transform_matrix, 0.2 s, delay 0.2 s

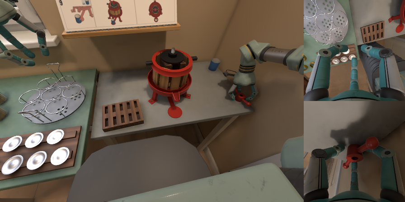R 433 -569 22, -30 -16 -94, 0 -99 17, 55, tips 0 -36 147, 31 18 146, -31 18 146. L 484 257 329, 6 -15 -99, 31 -94 16, 37, tips 0 27 146, 22 -13 146, -23 -13 146. Base. Head -11 51. Camera 100 -16 523, 61 -12 -78, -19 -98 0
right matrix: 0.954 -0.004 -0.300 0.433 -0.055 -0.986 -0.159 -0.569 -0.295 0.168 -0.941 0.022; gripper: 0.055; thumb: 0.000 -0.036 0.147; index: 0.031 0.018 0.146; middle: -0.031 0.018 0.146
left matrix: 0.949 0.312 0.057 0.484 0.317 -0.936 -0.151 0.257 0.006 0.161 -0.987 0.329; gripper: 0.037; thumb: 0.000 0.027 0.146; index: 0.022 -0.013 0.146; middle: -0.023 -0.013 0.146
base: 0.000 0.000 0.000
head: -0.195 0.891

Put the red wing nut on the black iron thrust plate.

right matrix: 0.954 -0.004 -0.300 0.433 -0.054 -0.986 -0.159 -0.568 -0.295 0.168 -0.941 0.021; gripper: 0.025; thumb: 0.000 -0.022 0.147; index: 0.020 0.011 0.146; middle: -0.020 0.011 0.146
left matrix: 0.948 0.312 0.057 0.485 0.317 -0.936 -0.153 0.257 0.006 0.163 -0.987 0.329; thumb: 0.000 0.028 0.147
